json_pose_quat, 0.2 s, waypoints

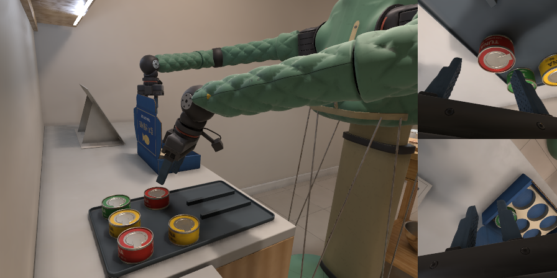R 803 -383 1022, -3 12 -99, -93 35 7, 28. L 807 173 941, 31 -21 -93, 57 82 0, 70. Base. Camera 904 800 1204, -30 -92 -25, -95 30 5
{"right": {"position": [0.803, -0.383, 1.022], "rotation": [0.021, -0.567, 0.822, 0.057], "gripper": 0.028}, "left": {"position": [0.807, 0.173, 0.941], "rotation": [0.182, 0.296, 0.936, -0.056], "gripper": 0.070}, "base": [0.000, 0.000, 0.000]}

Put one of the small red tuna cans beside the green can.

{"left": {"position": [0.836, 0.231, 0.941], "rotation": [0.181, 0.310, 0.931, -0.059]}}
